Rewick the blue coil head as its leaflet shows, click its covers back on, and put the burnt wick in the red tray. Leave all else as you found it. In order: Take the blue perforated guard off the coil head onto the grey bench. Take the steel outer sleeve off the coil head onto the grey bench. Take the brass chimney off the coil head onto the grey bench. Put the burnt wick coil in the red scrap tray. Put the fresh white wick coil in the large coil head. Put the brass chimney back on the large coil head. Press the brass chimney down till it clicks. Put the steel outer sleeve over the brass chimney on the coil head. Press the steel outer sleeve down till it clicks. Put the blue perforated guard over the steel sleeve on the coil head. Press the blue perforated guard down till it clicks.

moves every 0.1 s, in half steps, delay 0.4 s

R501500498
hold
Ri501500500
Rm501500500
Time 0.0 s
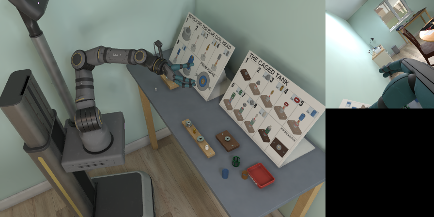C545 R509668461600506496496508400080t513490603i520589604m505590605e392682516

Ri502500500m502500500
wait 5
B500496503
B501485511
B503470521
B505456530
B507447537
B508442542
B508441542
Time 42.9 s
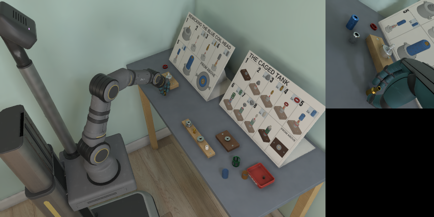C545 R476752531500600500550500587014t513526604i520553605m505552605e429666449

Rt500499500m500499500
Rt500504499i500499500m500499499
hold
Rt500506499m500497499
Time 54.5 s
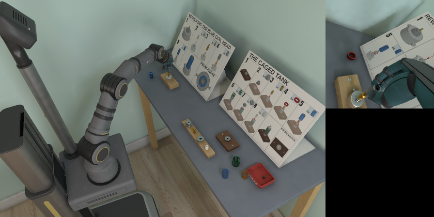C545 R483732555499600506550495587008t512530604i520551606m505550605e434676461

R500520497t500499500i500502500
Rt500499500i500502500m500502500
R501492498t500498500i500503500m500503500
R501482498t500497500i500503500m500504500
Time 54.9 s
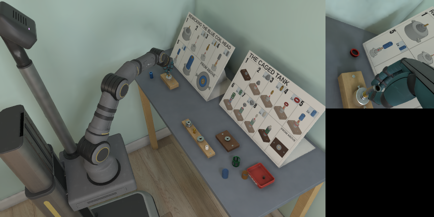C545 R483739555499600507550495587010t512528605i520551606m505551605e435677461

R501474498m500502500
R500474497t501504500i500495500m500496500
R501482498497500497500t501506500i500494500
R500492500492500493500i500493500m500494500
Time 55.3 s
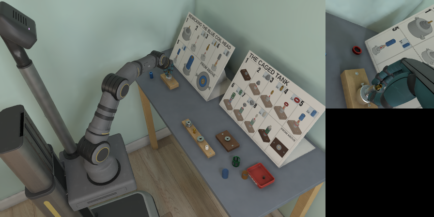C545 R483740555499600507550495587014t512527605i520554606m505553605e435677461

R499498502488500490500t500504499i499497499m500498499
R497500500485500487500t500508497i499495498m500496498
R498500499485500487500t499500500i500499500m500499500
R498500499488500490500t500499500m500501500
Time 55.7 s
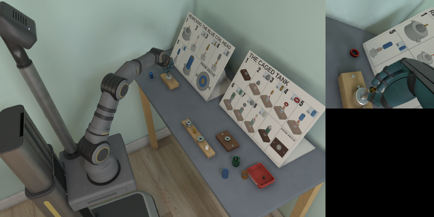C545 R483736555500600506550495587009t513529605i520551606m505550606e434676461

Rt501502500i500498500m500499500
Rt501505499i499497499
Rt500503499i499498499
hold
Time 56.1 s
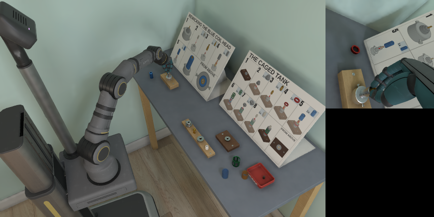C545 R482737555507600498549499587003t512532604i520548605m505547605e432677464

Ri500498499
hold
R501504498
R501510498
